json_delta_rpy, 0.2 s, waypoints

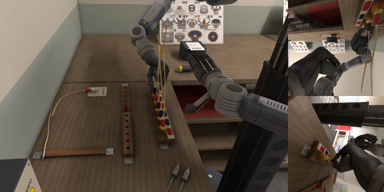R 307 -135 64, 31 72 -62, -92 39 -1, 0, tips 14 36 124, 16 58 125, 7 44 67, -10 40 59, -21 40 54. L 197 -106 196, 34 -82 46, 48 57 66, 0, tips 15 -41 123, 22 -51 126, 4 -50 125, -12 -51 122, -27 -53 109. Base. Camera 466 542 493, -14 -82 -56, -99 15 3

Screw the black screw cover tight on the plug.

{"right": {"position": {"x": -0.9, "y": 1.5, "z": -1.4}, "rotation": {"roll": 0.6, "pitch": 0.1, "yaw": -26.0}, "thumb": {"thumb_x": 2.1, "thumb_y": 8.0, "thumb_z": -2.8}, "index": {"index_x": 1.4, "index_y": -7.9, "index_z": -2.5}, "middle": {"middle_x": 0.0, "middle_y": 0.0, "middle_z": -2.6}, "ring": {"ring_x": 0.0, "ring_y": 0.6, "ring_z": -1.7}, "little": {"little_x": 0.1, "little_y": 0.9, "little_z": -1.6}}, "left": {"position": {"x": 0.5, "y": 0.1, "z": 0.0}, "rotation": {"roll": -0.1, "pitch": 0.1, "yaw": 0.1}, "thumb": {"thumb_x": 0.1, "thumb_y": -2.3, "thumb_z": -0.6}, "index": {"index_x": -0.9, "index_y": 3.1, "index_z": -1.1}, "middle": {"middle_x": 0.1, "middle_y": 0.5, "middle_z": -0.3}, "ring": {"ring_x": 0.0, "ring_y": -0.2, "ring_z": 0.0}, "little": {"little_x": 0.3, "little_y": -0.1, "little_z": -0.1}}, "base": {"forward": 0.1, "left": 0.0, "turn_left": 0.0}}
